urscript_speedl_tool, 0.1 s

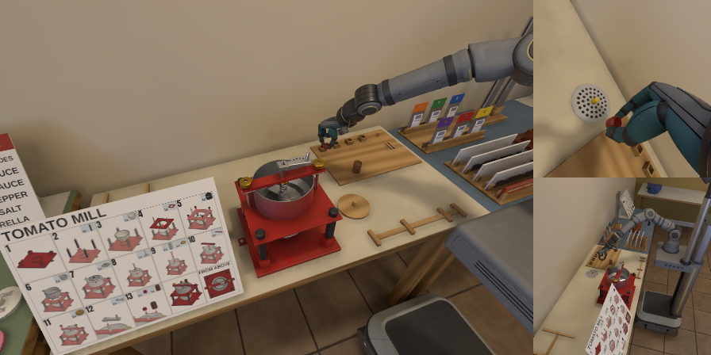R 169 502 690, 0 100 0, -64 0 77, 8, tips 13 24 104, 13 51 105, 5 37 53. Base. Camera 1409, -4 68 73, 100 6 0

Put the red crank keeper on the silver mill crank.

speedl(in_tool([0.185, -0.047, -0.138, 0.02, -0.03, -0.27]), a=5)
rq_move(255)
set_thumb([0.000, 0.000, 0.000])
set_index([0.000, 0.000, 0.000])
set_middle([0.000, 0.000, 0.000])
set_base([0.000, 0.000, 0.00])
